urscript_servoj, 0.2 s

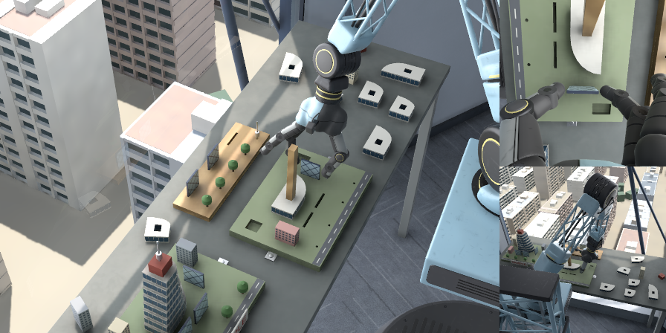R joints 47 39 28 130 1 19 -21, 517 -105 63, 5 31 -95, 100 -8 3, 59, tips 0 -43 176, 30 113 166, 0 40 178, -30 116 164. Torso joints 499. Base. Camera 99 1195 1466, 28 -63 -72, -91 -41 0
servoj([0.8275, 0.6792, 0.4861, 2.2711, 0.0216, 0.3340, -0.3724])
rq_move(155)
set_thumb([0.000, -0.043, 0.176])
set_index([0.030, 0.113, 0.166])
set_middle([0.000, 0.040, 0.178])
set_ring([-0.030, 0.116, 0.164])
set_torso([0.499])
set_base([0.000, 0.000, 0.0000])

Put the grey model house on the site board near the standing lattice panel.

rq_move(153)
set_thumb([0.000, -0.044, 0.176])
set_index([0.030, 0.123, 0.159])
set_middle([0.000, 0.041, 0.178])
set_ring([-0.030, 0.122, 0.159])
set_base([0.000, 0.000, 0.0001])
